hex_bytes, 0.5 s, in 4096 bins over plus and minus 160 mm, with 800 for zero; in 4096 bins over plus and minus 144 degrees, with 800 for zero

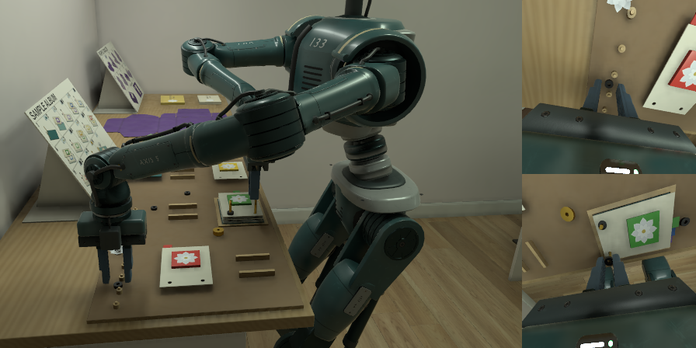R -2 443 1025, 0 100 -1, -14 1 99, 15. L -246 493 743, -1 100 0, 99 1 15, 28. Base. Camera 527, 1 36 93, 100 -3 0

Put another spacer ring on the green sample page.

7CE80785E800800800E84800800800800800800BFC800800800
